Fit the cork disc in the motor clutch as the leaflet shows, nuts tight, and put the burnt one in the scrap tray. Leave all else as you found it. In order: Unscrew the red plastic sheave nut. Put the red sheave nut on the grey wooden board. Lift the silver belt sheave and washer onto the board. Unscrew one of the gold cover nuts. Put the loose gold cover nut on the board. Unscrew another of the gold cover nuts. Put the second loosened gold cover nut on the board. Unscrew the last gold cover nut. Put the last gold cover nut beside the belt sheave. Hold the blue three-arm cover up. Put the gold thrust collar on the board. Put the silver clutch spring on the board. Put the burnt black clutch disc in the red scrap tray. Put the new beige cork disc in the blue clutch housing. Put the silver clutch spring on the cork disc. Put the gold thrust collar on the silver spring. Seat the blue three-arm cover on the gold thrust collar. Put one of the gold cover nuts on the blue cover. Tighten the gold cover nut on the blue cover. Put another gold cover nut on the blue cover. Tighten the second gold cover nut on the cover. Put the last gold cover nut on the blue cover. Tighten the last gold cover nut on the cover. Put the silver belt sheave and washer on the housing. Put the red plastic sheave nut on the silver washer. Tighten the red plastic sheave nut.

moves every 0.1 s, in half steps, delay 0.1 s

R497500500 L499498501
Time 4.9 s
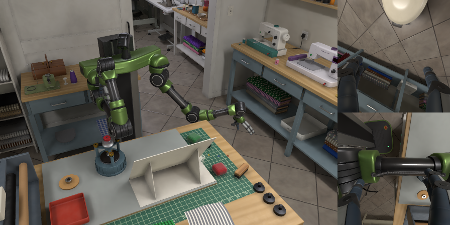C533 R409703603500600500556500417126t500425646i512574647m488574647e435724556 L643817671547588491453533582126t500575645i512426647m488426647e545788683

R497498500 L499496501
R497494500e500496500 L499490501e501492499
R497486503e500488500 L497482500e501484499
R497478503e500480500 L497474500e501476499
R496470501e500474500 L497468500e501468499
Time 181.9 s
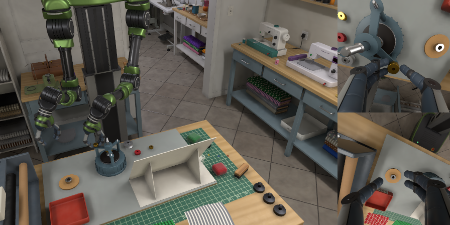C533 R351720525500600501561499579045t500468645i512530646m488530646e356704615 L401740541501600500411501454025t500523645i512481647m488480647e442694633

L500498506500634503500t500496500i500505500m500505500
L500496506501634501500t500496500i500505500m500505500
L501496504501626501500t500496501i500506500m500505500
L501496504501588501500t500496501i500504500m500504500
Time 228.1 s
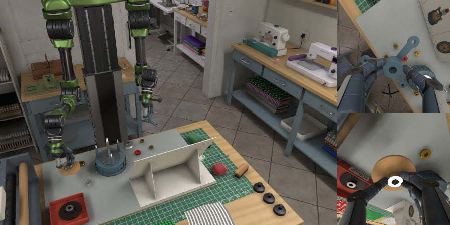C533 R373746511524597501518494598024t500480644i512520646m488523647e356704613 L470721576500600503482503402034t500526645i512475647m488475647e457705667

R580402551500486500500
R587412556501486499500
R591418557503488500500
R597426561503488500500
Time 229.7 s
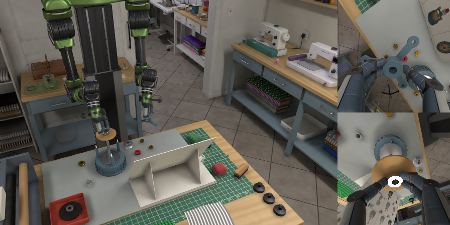C533 R417717539523597507498494600024t500480644i512520646m488523647e363704616 L470721576500600503482503402034t500526645i512475647m488475647e457705667

hold
hold
R499510501501498499500
R500524500502498496500
R500532500
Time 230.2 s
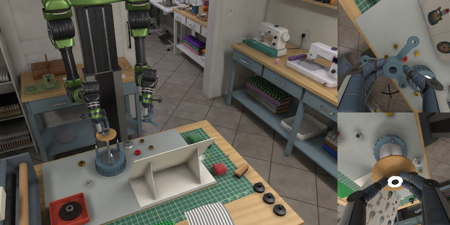C533 R417718539523597507497493600024t500480644i512520646m488523647e363704616 L470721576500600503482503402034t500526645i512475647m488475647e457705667

R499534501
R499534501
R498538504
R500544503
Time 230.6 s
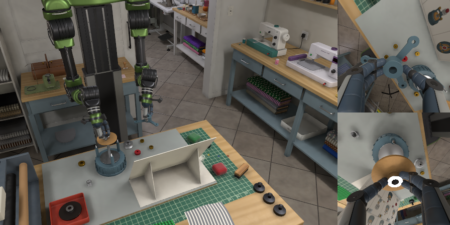C533 R417725539525597508497493600024t500480644i512520646m488523647e361705619 L470721576500600503482503402034t500526645i512475647m488475647e457705667

R500552503
R499562501
R497570503
R497576503
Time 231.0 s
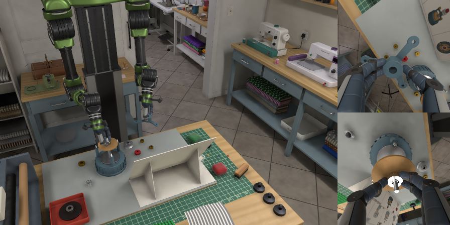C533 R417735539524597508497493600024t500480644i512520646m488523647e359705622 L470721576500600503482503402034t500526645i512475647m488475647e457705667

R500576503
R500572503
R500562503
R499548501
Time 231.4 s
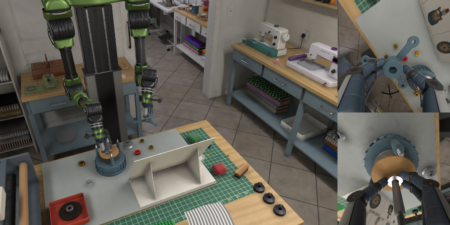C533 R417749539524597508497493600024t500480644i512520646m488523647e358705624 L470721576500600503482503402034t500526645i512475647m488475647e457705667

R499534501t500508498i500493498m500490497
R499518501500498500500t500503499i500498499m500496499
Rt500499500i500501500m500501500
R500500503500498500500t500498500i500502500m500502500
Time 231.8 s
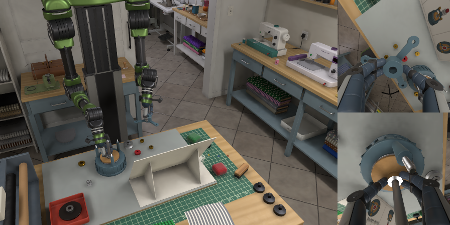C533 R417755539524597508496493600026t500479644i512521646m488523647e357705625 L470721576500600503482503402034t500526645i512475647m488475647e457705667

Rt500497500i500503500m500503500
Rt500496500i500504500m500504500
Rt500492501i500506501m500505500
Rt500491502i500506501
R499496501t500490502m500502500
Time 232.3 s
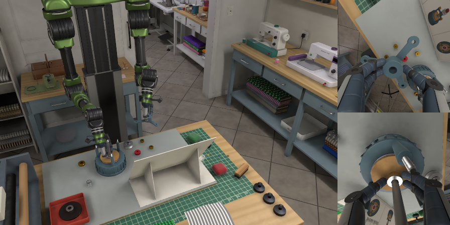C533 R417755539524597508496493600034t500476644i512525646m488528647e357705625 L470721577500600503482503402034t500526645i512475647m488475647e457705667

R499482501t500491501
R499464501t500493501
R500446500t500499500
R500436503t500503500
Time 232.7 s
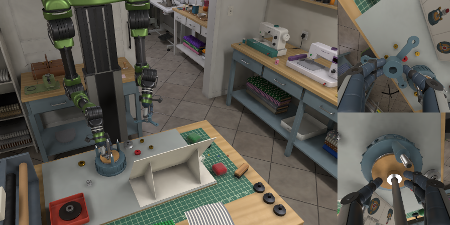C533 R417753539524597508496493600046t500466646i512529647m488530647e357705625 L470721576500600503482503402034t500526645i512475647m488475647e457705666

R500432503
R500432503t500503500
R499432501
R499432501
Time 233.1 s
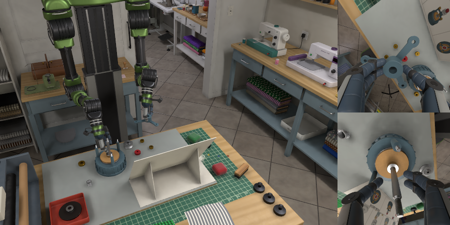C533 R417741539524597508496493600044t500468646i512529647m488530647e358705623 L470721577500600503482503402034t500526645i512475647m488475647e457705667

R499432501
R500434500t500504500i500497500m500496500
R497440497t500504499i500497499m500497499
R492450491t500503500i500497500m500497500
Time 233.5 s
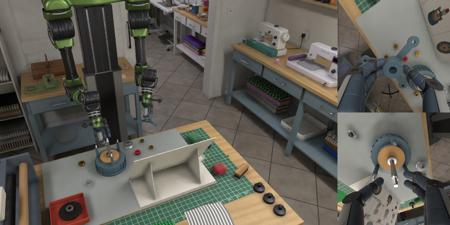C533 R417729539524597508496493600042t500470646i512529647m488529647e360705620 L470721576500600503482503402034t500526645i512475647m488475647e457705667

R480464472t500503499i500497499m500497499
R465478450499502501500t500500501i500501500m500500501
R449496424499504501500t500499500i500500501m500500501
R439512410499504501500t500499500m500501500
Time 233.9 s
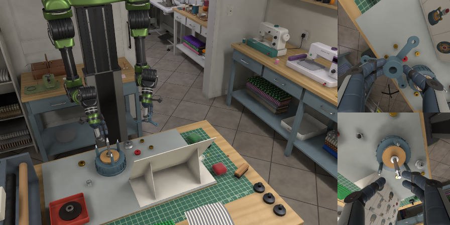C533 R414722534524597508496493600035t500474645i512526646m488526646e362704615 L470721577500600503482503402034t500526645i512475647m488475647e457705667

R436530407497504500500
R439548410496504501500
R445570423496506501500i500500499
R452586433496506501500
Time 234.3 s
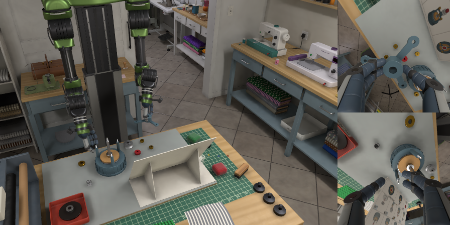C533 R404727517524597507498493600036t500473645i512526647m488526647e363702607 L470721576500600503482503402034t500526645i512475647m488475647e457705667

R464602449496506501500m500499500
R473610462496506501500
R483614475
R488610487496504501500
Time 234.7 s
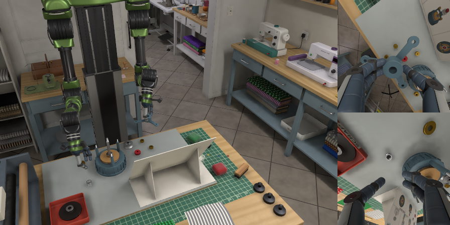C533 R397744506524597505502495600036t500473645i512526646m488526646e362702604 L470721576500600503482503402034t500526645i512475647m488475647e457705667

R495590494
R497564500497504500500
R500536503
R500518503
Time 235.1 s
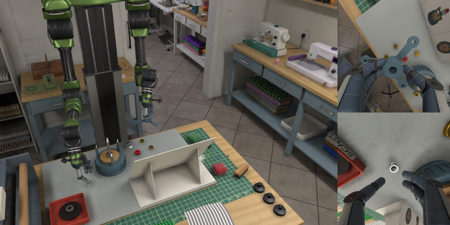C533 R395761503524597503504496600036t500473645i512526646m488526646e361702603 L470721576500600503482503402034t500526645i512475647m488475647e457705667

hold
hold
hold
R501512504
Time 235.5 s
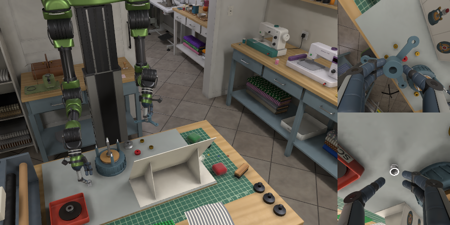C533 R395763504524597502505496600036t500473645i512526646m488526646e361702604 L470721576500600503482503402034t500526645i512475647m488475647e457705667

R501524504
R501538504
R500540503
R500536503
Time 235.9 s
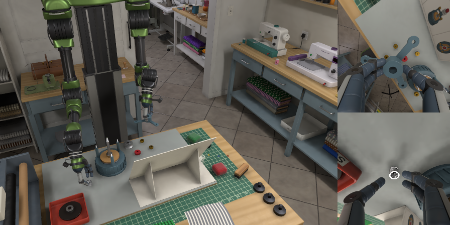C533 R396768504524597503504496600036t500473645i512526646m488526646e362701603 L470721576500600503482503402034t500526645i512475647m488475647e457705667

R499528501t500504500i500497500m500496500
R499516501t500512500i500489500m500489500
R499508501i500489500
Rt500502500i500498500m500498500
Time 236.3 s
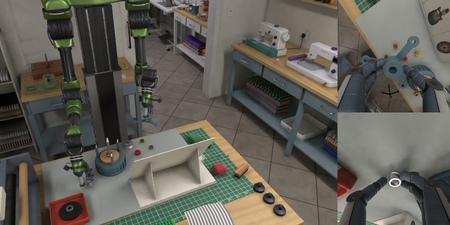C533 R395773504524597503504496600023t500480645i512520646m488520647e362701602 L470721576500600503482503402034t500526645i512475647m488475647e457705667

Rt500505498i500496499m500495499
R500500503t500508497i500494498m500493498
Rt500509497i500493498m500492498
Ri500493498
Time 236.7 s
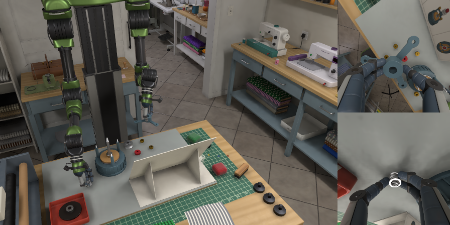C533 R395774504524597502505496600016t500484645i512517646m488516646e362701602 L470721576500600503482503402034t500526645i512475647m488475647e457705667

Rt500508497m500493497
hold
R500486503
R501464504500498500500
